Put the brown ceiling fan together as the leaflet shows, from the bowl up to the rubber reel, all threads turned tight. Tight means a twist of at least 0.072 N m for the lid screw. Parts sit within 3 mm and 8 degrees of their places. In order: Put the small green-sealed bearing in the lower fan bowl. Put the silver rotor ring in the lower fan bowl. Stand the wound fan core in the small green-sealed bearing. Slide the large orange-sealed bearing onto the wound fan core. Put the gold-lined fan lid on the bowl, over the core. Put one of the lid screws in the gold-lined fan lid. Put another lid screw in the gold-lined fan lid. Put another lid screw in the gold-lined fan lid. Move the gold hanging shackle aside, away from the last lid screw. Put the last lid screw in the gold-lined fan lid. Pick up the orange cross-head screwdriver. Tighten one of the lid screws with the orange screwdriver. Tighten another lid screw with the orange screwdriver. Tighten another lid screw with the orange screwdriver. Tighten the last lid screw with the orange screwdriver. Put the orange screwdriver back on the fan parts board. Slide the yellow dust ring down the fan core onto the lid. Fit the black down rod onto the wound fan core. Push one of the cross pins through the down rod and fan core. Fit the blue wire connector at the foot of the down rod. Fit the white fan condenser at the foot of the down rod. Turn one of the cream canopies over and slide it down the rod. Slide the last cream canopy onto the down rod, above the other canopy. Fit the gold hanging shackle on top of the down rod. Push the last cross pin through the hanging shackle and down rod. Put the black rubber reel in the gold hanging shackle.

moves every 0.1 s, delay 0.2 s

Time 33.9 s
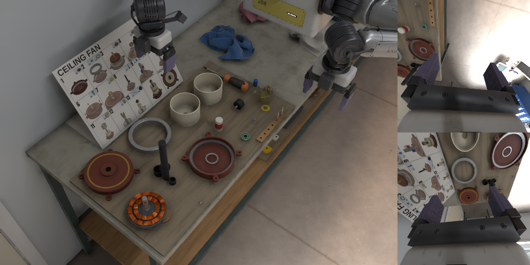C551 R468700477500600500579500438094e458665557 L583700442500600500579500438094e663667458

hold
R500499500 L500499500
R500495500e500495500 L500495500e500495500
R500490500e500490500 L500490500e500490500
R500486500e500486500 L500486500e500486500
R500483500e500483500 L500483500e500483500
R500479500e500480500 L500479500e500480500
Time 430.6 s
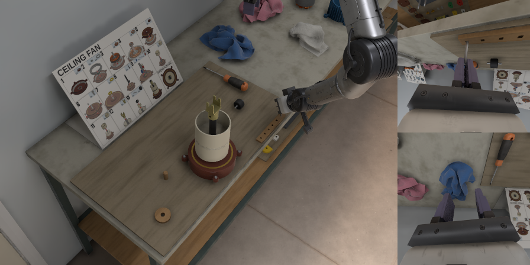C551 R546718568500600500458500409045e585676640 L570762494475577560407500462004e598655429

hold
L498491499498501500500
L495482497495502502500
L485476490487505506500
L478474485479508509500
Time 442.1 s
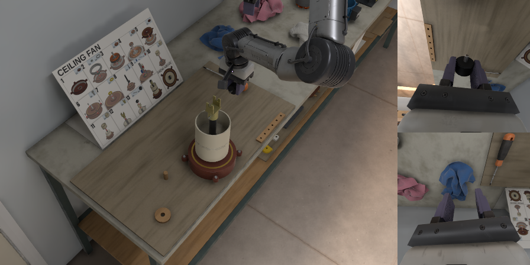C551 R546718568500600500458500409045e585676640 L528735485500600501421500561031e570652423

L488453473500499500500
L488454473
L487459471
L485467467
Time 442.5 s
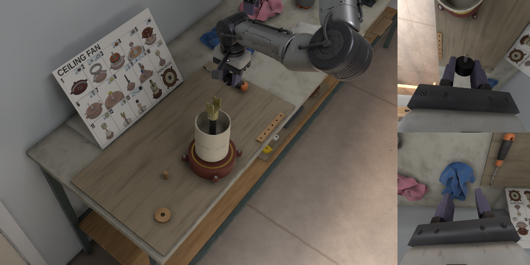C551 R546718568500600500458500409045e585676640 L522711472500600501420500560031e573637414

L482480460
L480493455500499500500
L483502462
L488506473
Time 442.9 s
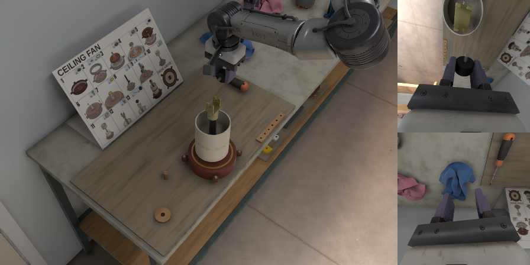C551 R546718568500600500458500409045e585676640 L517698460500600501420500560031e577624410

L494509486
L498510496
L500508500
L500504500
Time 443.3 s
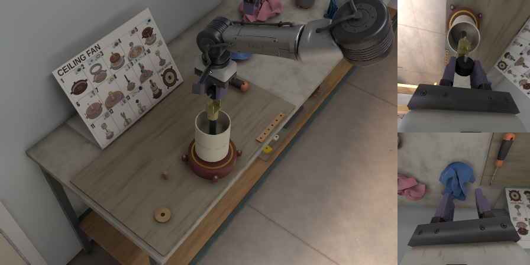C551 R546718568500600500458500409045e585676640 L510699445500600501419500559031e577622410

L500501500
hold
hold
hold
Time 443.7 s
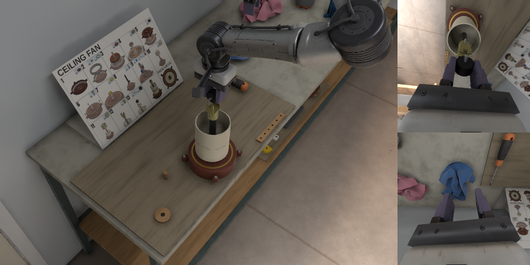C551 R546718568500600500458500409045e585676640 L510701445500600501419500559031e577624410

hold
L500504500
L500507500499501500500
L501509501
L501510500500501500500
L501510499
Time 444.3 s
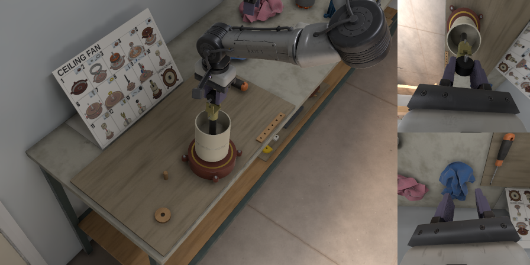C551 R546718568500600500458500409045e585676640 L510703445500600500420500560031e576624410

L501509499
L501507500
L501505500500500501500
hold
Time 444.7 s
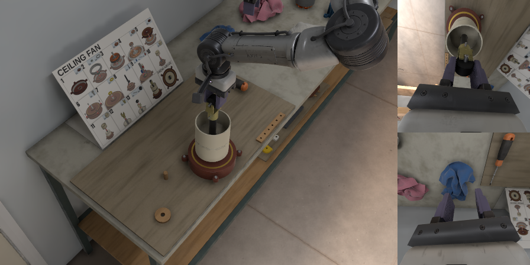C551 R546718568500600500458500409045e585676640 L510707445500600500420500560031e576626411

hold
hold
L500501500500500500510
L500500499500500500509
hold
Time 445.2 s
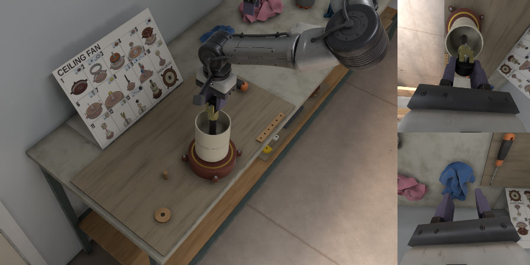C551 R546718568500600500458500409045e585676640 L511709445499600500420499560031e576627411

hold
hold
hold
hold
hold
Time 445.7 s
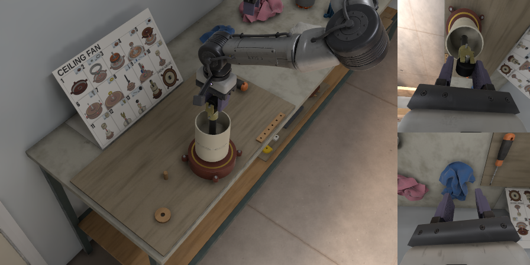C551 R546718568500600500458500409045e585676640 L511709444499600500420499560040e576626411

hold
L500491501
L500481501
L500473499
